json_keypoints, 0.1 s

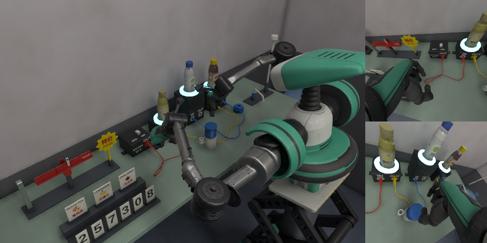R 477 35 184, 4 11 -99, 78 -62 -4, 20, tips 17 22 106, 17 72 108, 6 44 74, -10 40 66, -21 39 60. L 443 328 193, 6 -41 -91, -87 -47 16, 14, tips 17 -26 106, 17 -68 108, 7 -44 74, -10 -40 66, -22 -40 59. Base. Camera -330 953 1012, 60 -55 -58, -68 -73 -1
{"right": {"points": [473.0, 22.5, 303.4, 461.6, 47.9, 185.0, 493.2, 22.8, 183.4], "thumb": [16.7, 22.4, 106.3], "index": [16.9, 71.8, 107.7], "middle": [5.9, 43.8, 73.7], "ring": [-9.9, 40.4, 66.0], "little": [-21.4, 38.8, 59.6]}, "left": {"points": [436.4, 376.7, 302.2, 428.4, 320.0, 195.3, 458.1, 336.2, 190.0], "thumb": [17.1, -26.3, 106.3], "index": [17.1, -67.6, 107.8], "middle": [6.6, -43.6, 73.8], "ring": [-9.6, -40.4, 66.1], "little": [-21.7, -39.5, 59.0]}, "base": [0.0, 0.0, 0.000]}

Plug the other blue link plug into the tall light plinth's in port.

{"right": {"points": [465.0, 36.1, 308.5, 448.8, 53.3, 189.1, 484.2, 32.9, 188.4], "thumb": [16.7, 21.7, 106.5], "index": [16.2, 71.5, 108.0], "middle": [5.8, 43.9, 73.8], "ring": [-9.9, 40.4, 66.2], "little": [-21.4, 39.1, 59.9]}, "left": {"points": [436.3, 376.7, 302.2, 428.1, 319.8, 195.4, 458.3, 336.3, 190.0], "thumb": [16.9, -26.0, 106.1], "index": [17.0, -68.3, 107.5], "middle": [6.6, -43.6, 73.9], "ring": [-9.6, -40.5, 65.7], "little": [-21.3, -39.5, 58.3]}}
